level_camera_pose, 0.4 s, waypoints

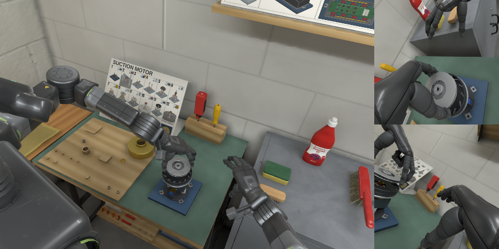R 196 716 578, -23 76 61, -15 -64 75, 96, tips 15 -12 123, 21 106 124, 4 106 125, -13 107 122, -28 104 102. L 14 711 617, 1 100 1, -94 1 -33, 85, tips 16 1 124, 24 -99 126, 6 -98 125, -10 -42 57, -22 -42 51. Base. Camera 868, 4 64 77, 100 -7 0
R549679395477576561485436575096t500500500i500500500m500500500r500500500l500500500 L504678404501600501406501467085t500500500i500500500m500500500r500500500l500500500 B500500500

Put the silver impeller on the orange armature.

L503679405500600502406500467071t500493501i500501500m500506500l501501500
